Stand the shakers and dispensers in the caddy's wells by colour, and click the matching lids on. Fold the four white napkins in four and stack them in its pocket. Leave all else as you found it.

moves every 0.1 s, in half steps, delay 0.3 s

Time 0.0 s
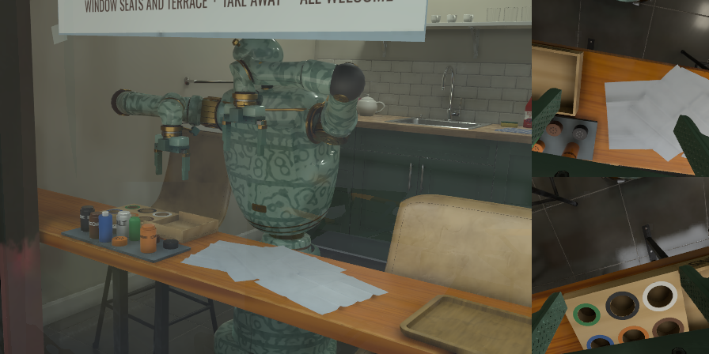C512 R428596695501600500579500439110e377541747 L485565638500600500580500439110e548514603

hold
B502501500
B505504500
R500500500 L501500498 B510508500
L501500498 B515511500
B518513500
B519514500
B519513500
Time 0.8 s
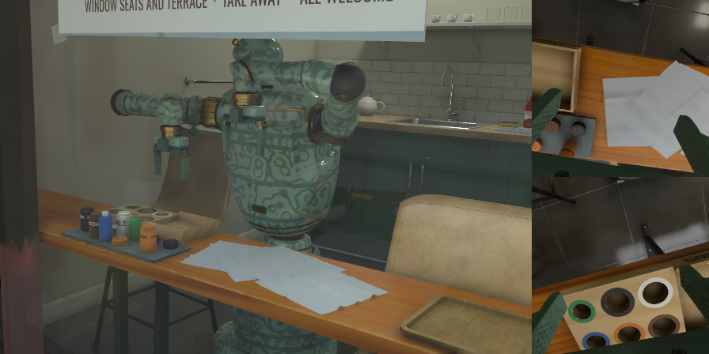C512 R428595691501600500579499439110e377541744 L485565634500600500580500439110e548514600

B516511500
B513509500
B508506500
R502498501
hold
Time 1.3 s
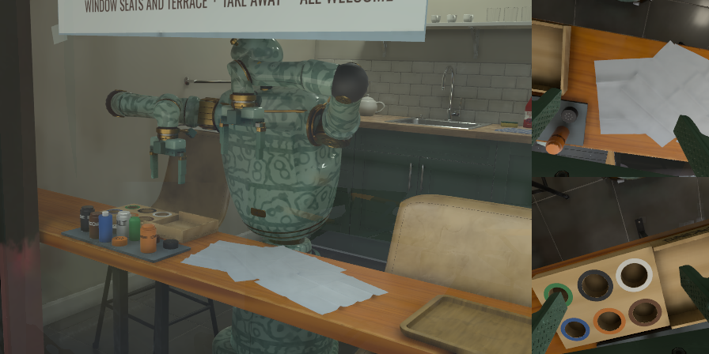C512 R427596678501600500579500439110e376541731 L485566621500600500580500439110e547514587

hold
hold
hold
hold
R475500480500500500490
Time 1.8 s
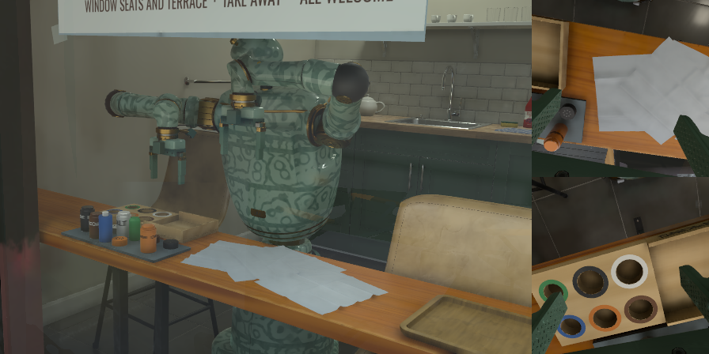C512 R427596677501600500579500439110e376541730 L485565621500600500580500439110e548514586

R448500454500500500480
R437500446
R439500447500500500490
R439500447499500502500
R437500446499500502490
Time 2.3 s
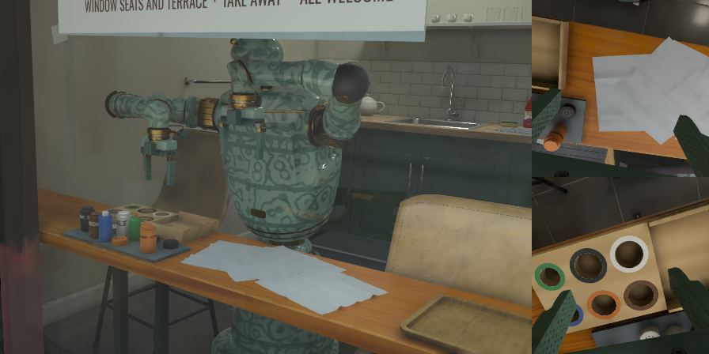C512 R420596671501600500579499439090e376542730 L485565621500600500580500440110e548514586

R439500447
R439500447499498502490
R439500447
R442500449
R466500468
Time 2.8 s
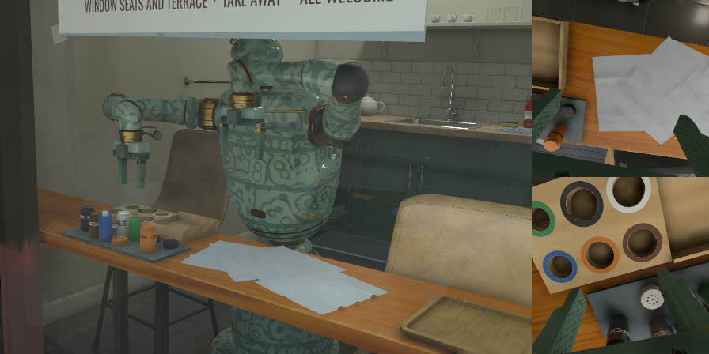C512 R403596656501600501579500439060e376543725 L485565621500600500580500439110e547514586

R488500488
hold
hold
hold
hold
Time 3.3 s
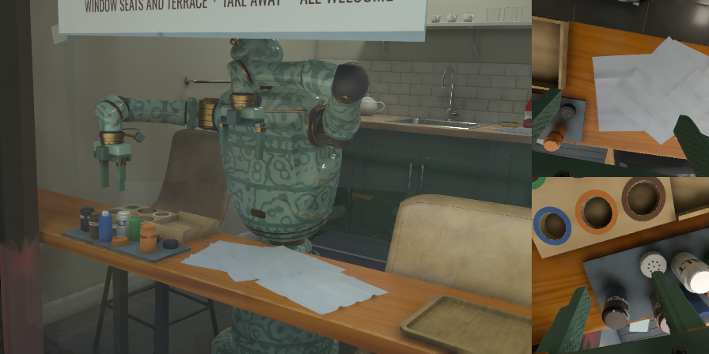C512 R394597647500600500579500439060e377545718 L485565621500600500580500439110e547514586

R502496501
hold
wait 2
R481510489
R462522474
R455528470
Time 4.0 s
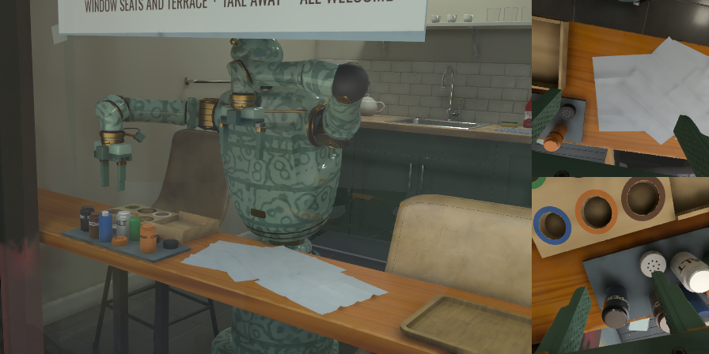C512 R394596647500600500579500439060e377545718 L485565621500600500580500439110e548514586

R452526471500502500497
R454526472498500499497
R457524474
R473516483499500502500
hold
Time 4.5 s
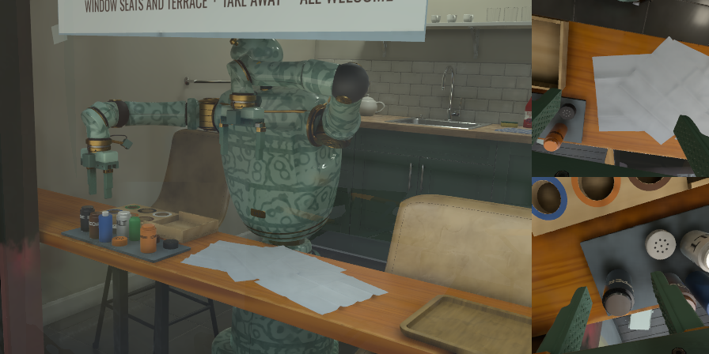C512 R383602641500600501579500439057e378549713 L485565621500600500580500440110e547514586

hold
hold
R498514499
R499530497500500500497
R499538497
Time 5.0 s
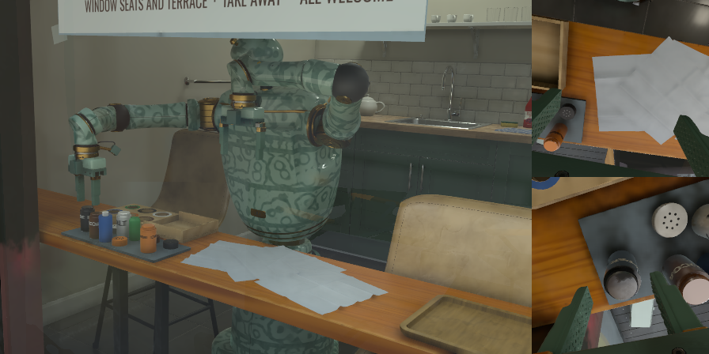C512 R379605638500600500579500439057e379551711 L485565621500600500580500439110e548514586

R498538499
R498536499
R500534500500502500500
R500522500
R500508500500500500497
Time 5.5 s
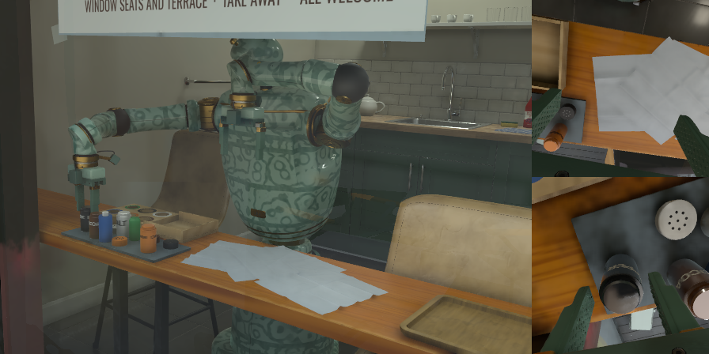C512 R378614637500600500579500439054e380556710 L485565621500600500580500439110e548514586

R500498500497500501497
R502496501497500501460
R502498501500500500460
R500500500500500500490
R500498500500500500490
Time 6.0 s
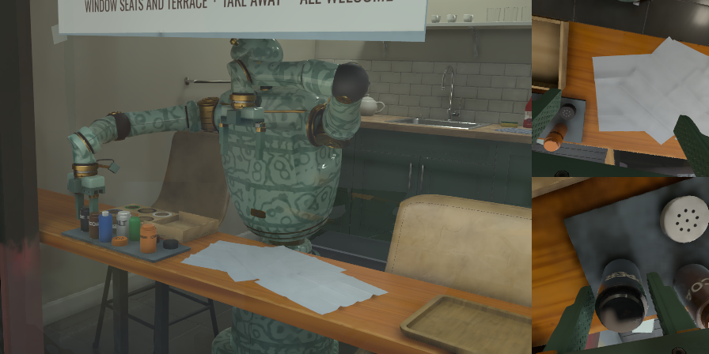C512 R378618637500600500579500439051e380558710 L485565621500600500580500439110e548514586

R501498503500500500490
hold
hold
hold
R500474500
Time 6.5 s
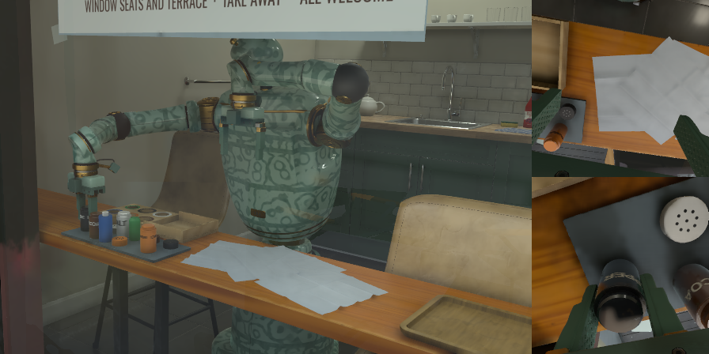C512 R378618637500600500579500439039e380557710 L485565621500600500580500439110e548514586

R503450502
R514440515
R526448534
R541468553
R553488567
R557498572
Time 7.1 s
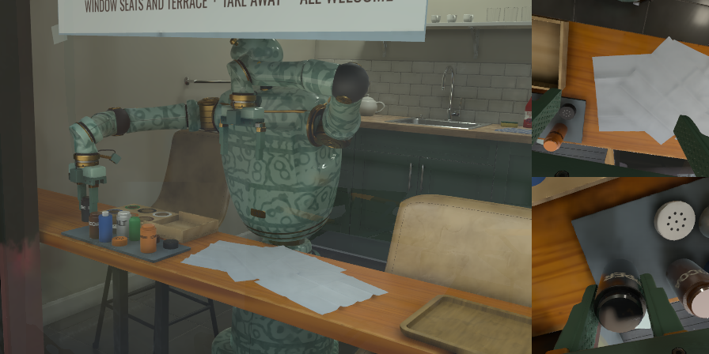C512 R380608639500600499579500439039e378552714 L485565620500600500580500439110e548514586

R558500575
R559498573
R559498573502500501500
R558500575
R558502575
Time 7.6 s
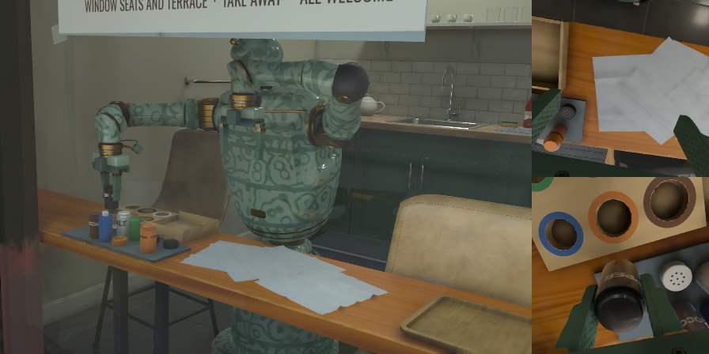C512 R392606655500600499579500439039e376550727 L485565621500600500580500439110e548514586

R554512570
R549522562
R529516536
R511506513
hold
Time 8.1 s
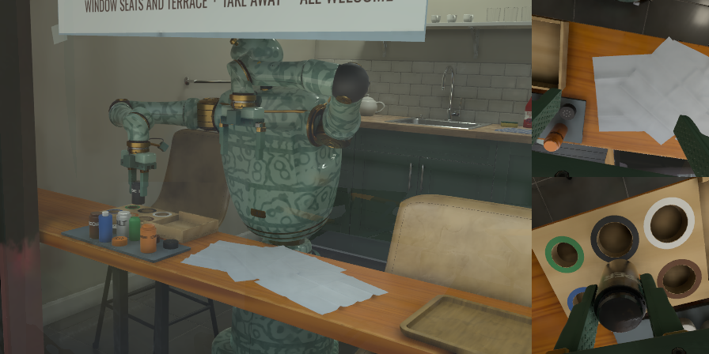C512 R407607675499600499579500439039e377549741 L485565621500600500580500439110e548514586

hold
R502508501
R503520499
R503522499
R502518501
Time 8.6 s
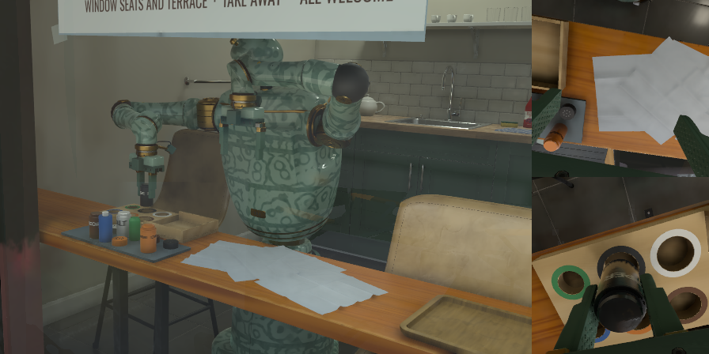C512 R411609679500600500579500439039e377550744 L485565621500600500580500440110e548514586

R500516500
R500518500
R502518501
R501516503
R500508500
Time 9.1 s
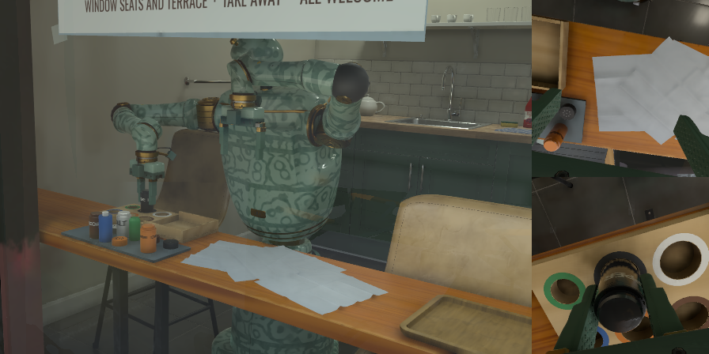C512 R411614679500600500579500439039e377553744 L485565621500600500580500439110e548514586

R500502500
hold
hold
R502500501500500500515
hold
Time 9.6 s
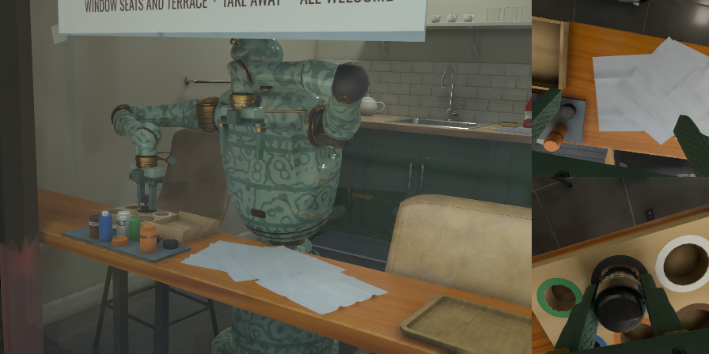C512 R411618679500600500579500439039e378554744 L485565621500600500580500439110e548514586

hold
hold
R500486500
R500462500
R502444501
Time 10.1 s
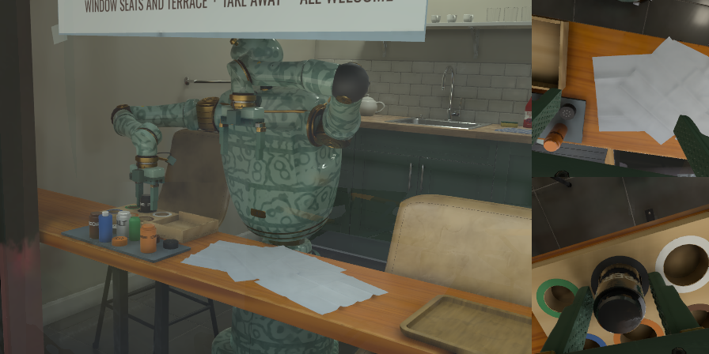C512 R411618679500600500579500439054e378554744 L485565621500600500580500439110e548514586

R502438501
R500452500
R500476500
hold
hold
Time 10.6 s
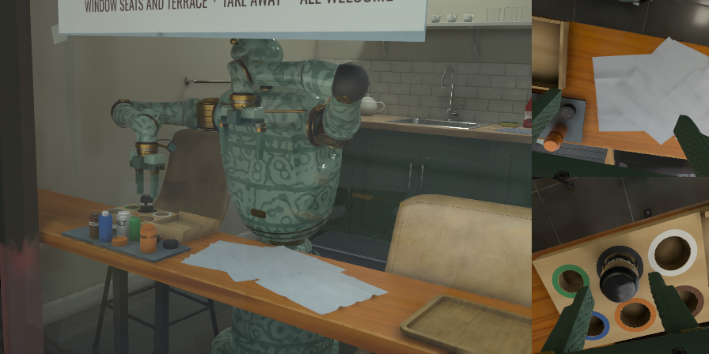C512 R411606679500600499579500439054e377550744 L485565621500600500580500439110e548514586

hold
hold
R488486469500514500500
R476476436500530500500
R473480425500536500500
R474492431500536500500
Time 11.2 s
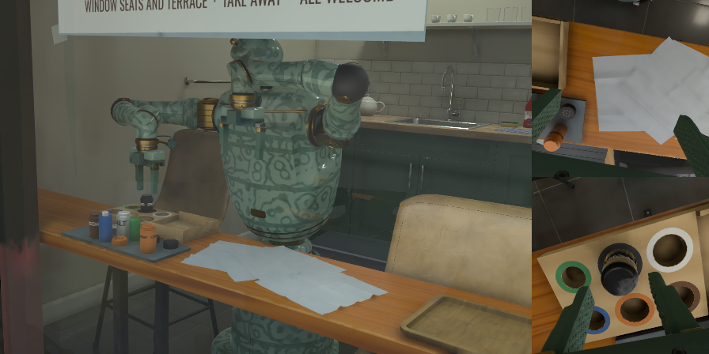C512 R410604677500600500576500435054e377548742 L485565621500600500580500439110e548514586

R477498434497534501500
R477500434497534501500
R475500433500534500500
R475498433500534500500
R475498433497534501500
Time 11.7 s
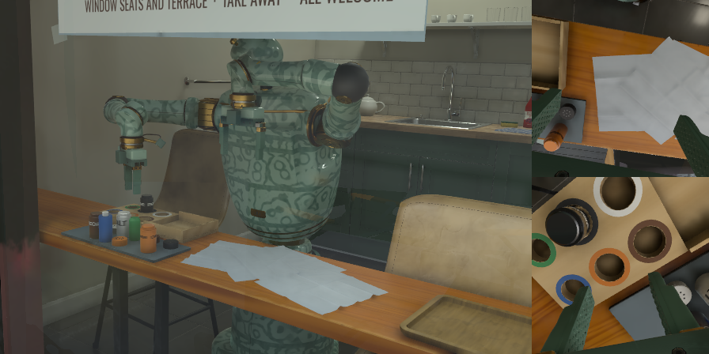C512 R404601659500600500554500416054e376546729 L485565621500600500580500439110e547514586

R475500433497534501500
R475500433499534502500
R475500433499534502500e515504444
R477498434499532502500
R477502434497532501500
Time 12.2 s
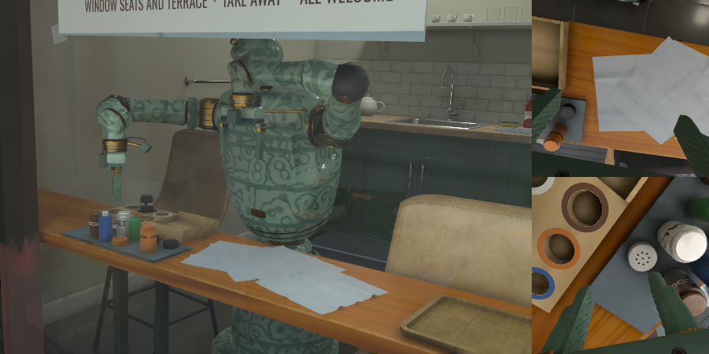C512 R397601641501600501525500403054e378544713 L485565621500600500580500439110e547514586

R477514437497536501500
R480526444499534502500
R487520467499520502500
R496508491499508502500
hold
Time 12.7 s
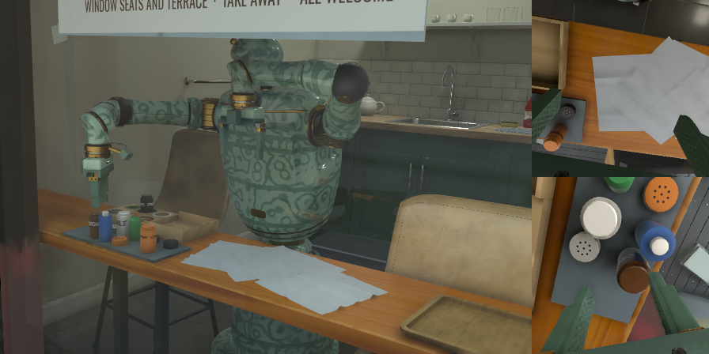C512 R390604622500600501490501401054e385546695 L485565621500600500580500439110e547514586

hold
R500516500
R499532502
R500538504
R501536503
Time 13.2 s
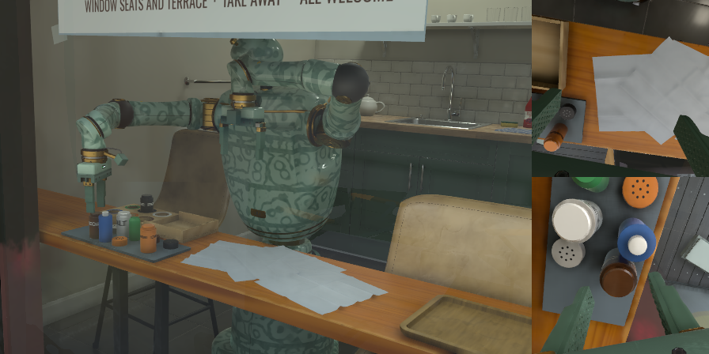C512 R389605621500600500486500401054e386546693 L485565621500600500580500439110e547514586

R501536503
R501534503
R501520503
hold
hold
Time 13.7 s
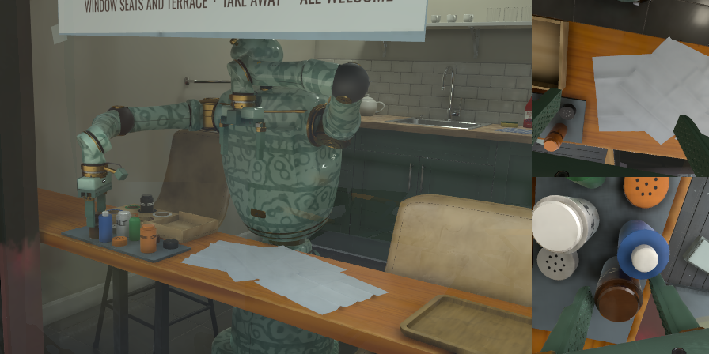C512 R389616621500600500487500401054e386551693 L485565621500600500580500439110e548514586

R502498501500500500460
R500500500500500500460
R500500500500500500460
R499500502500500500490
R499500502500500500490
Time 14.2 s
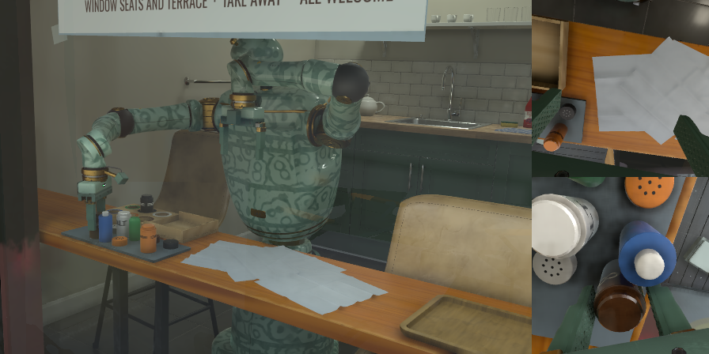C512 R389618621500600500487500401039e386553694 L485565621500600500580500439110e548514586

R499500502500500500490
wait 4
R500470500
R501442503
R500430516500490500500
R497440528500480500500
R504464535500474500500
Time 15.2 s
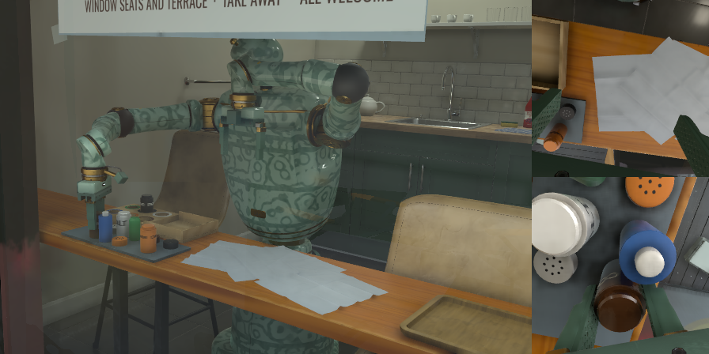C512 R389616621500600500487500401039e386552694 L485566620500600500580500439110e547514586

R512486538500472500500
R516494540500470500500
R517496541501468498500
R517496541501468498500
R518498539500470500500
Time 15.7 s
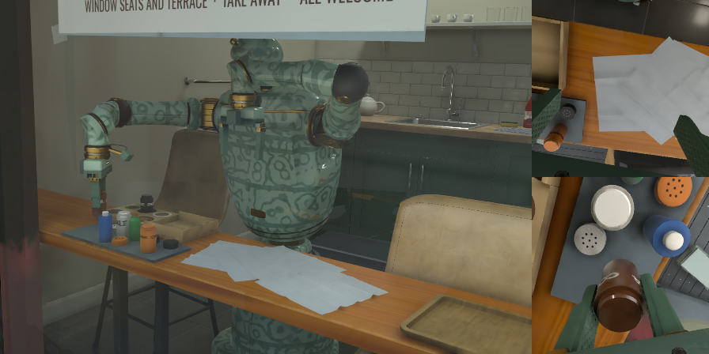C512 R390604628499600499504500400039e382546701 L485565621500600500580500439110e547514586

R525500536500470500500
R531502530501470498500
R535502528501472498500
R535502528500472500500
R536504529500472500500
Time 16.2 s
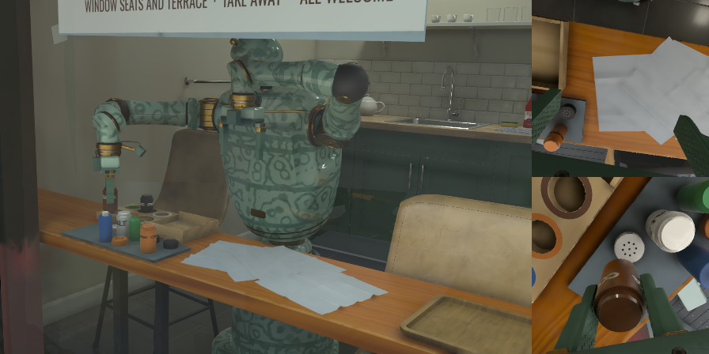C512 R396603640500600499536499407039e379547712 L485565621500600500580500439110e548514586

R536504529502472501500
R535504528502472501500
R533504527501472498500
R532508524501472498500
R529512522500476500500
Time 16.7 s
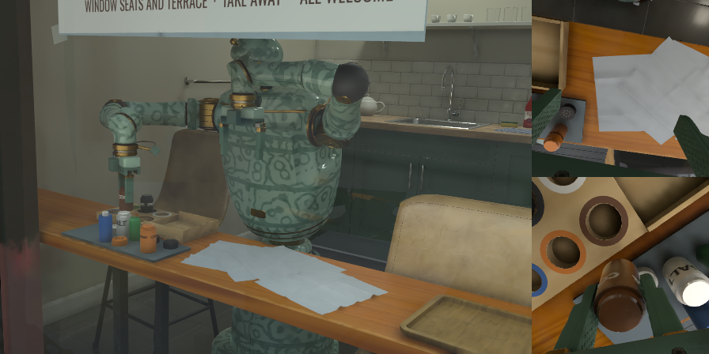C512 R404605647500600499557500418039e378548715 L485565621500600500580500439110e548514586

R527514521500478500500
R524512519500480500500
R515508514500486500500
hold
hold
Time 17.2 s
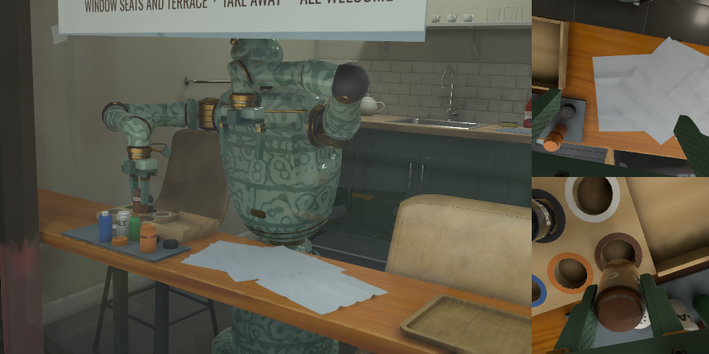C512 R412607653500600500575500434039e377550717 L485565621500600500580500439110e548514586

hold
R500510500
R502522501
R502524501
R502520501
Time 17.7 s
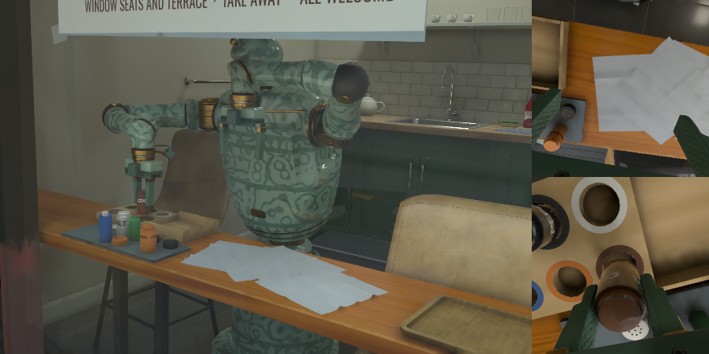C512 R414609655500600500579500439039e377551718 L485565621500600500580500439110e548514586

R500518500
R499518502
R499516502
R502514501
R502510501
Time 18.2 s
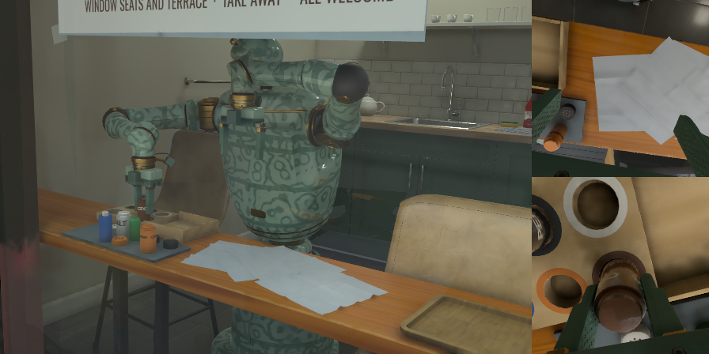C512 R414615655500600500579500439039e378555718 L485565621500600500580500439110e548514586

hold
hold
R499502502500500500515
hold
hold
hold
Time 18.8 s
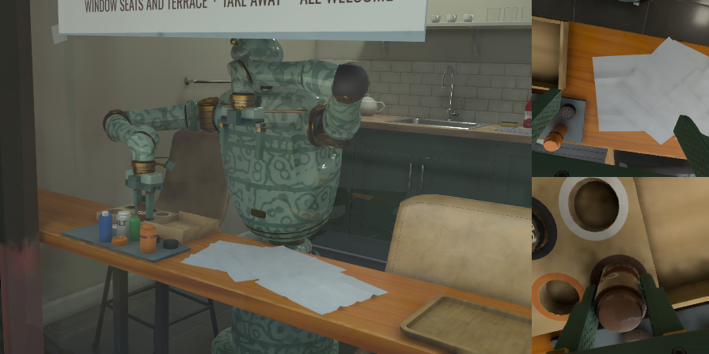C512 R414618655500600500579500439039e378557718 L485565621500600500580500439110e548514586

R502484501
R503460499
R501442498
R502436501
R502450501
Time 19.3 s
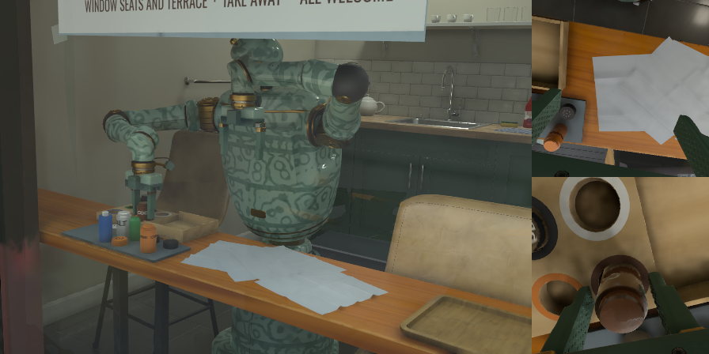C512 R414617655500600500579500439054e378556718 L485565621500600500580500439110e548514586

hold
R500496500
hold
hold
R491486473
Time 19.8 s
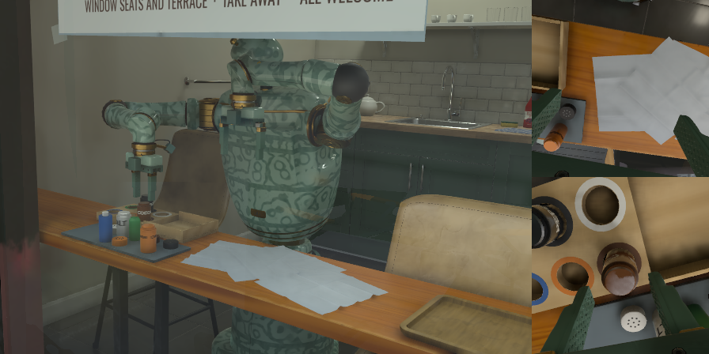C512 R414605655500600500579500439054e377549718 L485565621500600500580500439110e548514586

R479474445e508496460
R472480427
R468494422
R466498417
R466500417498500499500
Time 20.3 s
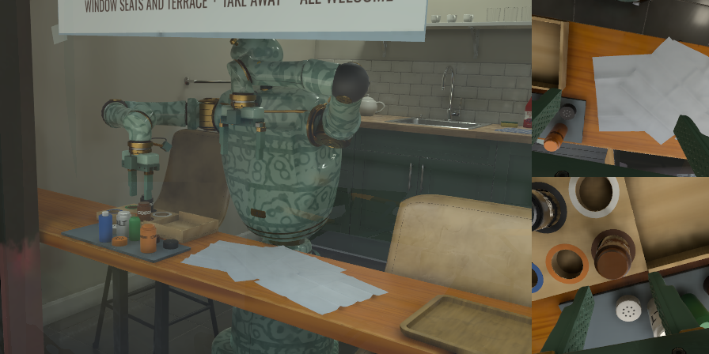C512 R412602649500600500579500439054e378548714 L485565621500600500580500439110e547514586

R466500417
R467502419499500502496
R470506426499500502500
R475512438
R486510466
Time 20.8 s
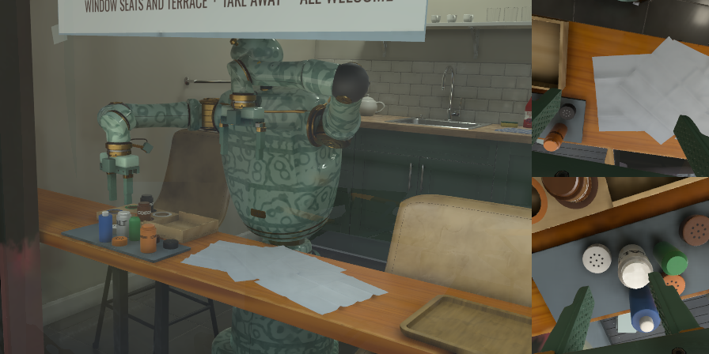C512 R402601624501600501579500439054e386549693 L485565621500600500580500439110e547514586

R495504490
hold
hold
hold
hold
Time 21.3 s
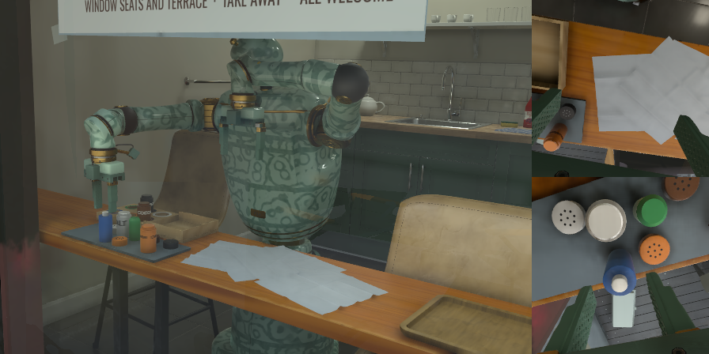C512 R398603613500600500579500439050e390551686 L485565621500600500580500439110e547514586

R500526500
R500554500
R500568500
R499562502
R499538502
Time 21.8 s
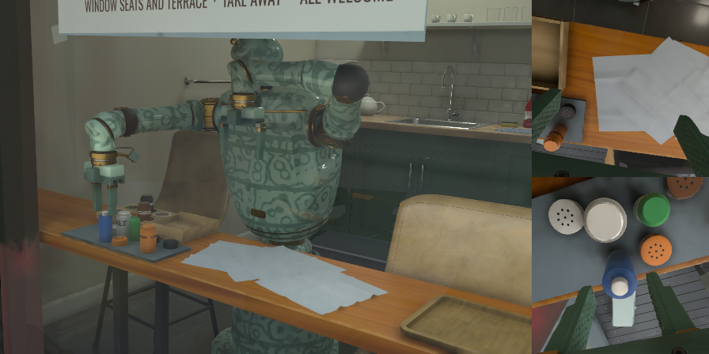C512 R398609613500600500579500439050e391554686 L485565621500600500580500439110e548514586

hold
hold
R502498501500500500460
R502498501500500500460
R500498500500500500460
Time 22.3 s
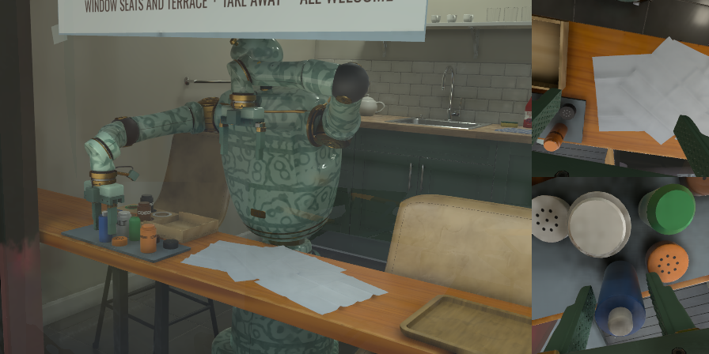C512 R397618613500600500579500439050e391559686 L485565621500600500580500439110e548514586

R500498500500500500490
R502498501500500500490
R502498501500500500490
hold
hold
hold
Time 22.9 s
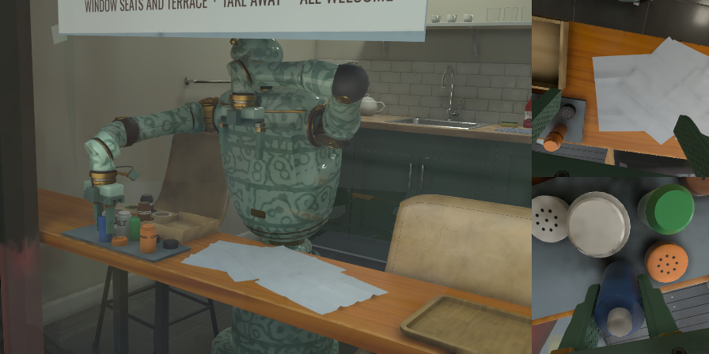C512 R398618613500600500579500439034e391559686 L485565621500600500580500439110e548514586

hold
R500470500
R498446503
R491450515
R482468526
R476474532500500500500
R477476538
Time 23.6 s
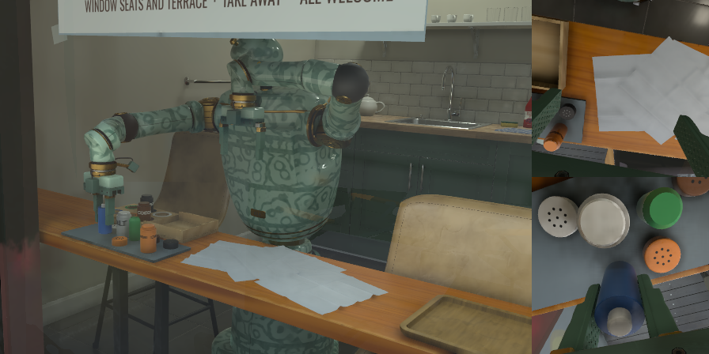C512 R397611614500600500579500439034e391556686 L485565620500600500580500439110e548514586

R483486555
R489494573
R492498582
R492498586
R492500586
